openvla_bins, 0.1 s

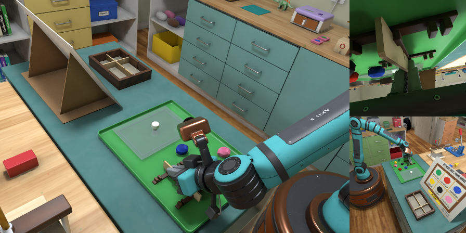R -4 142 728, -59 6 80, -74 36 -57, 3. Base. Camera 600, 12 -76 -63

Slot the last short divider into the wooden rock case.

129 121 123 128 128 128 1 128 128 128
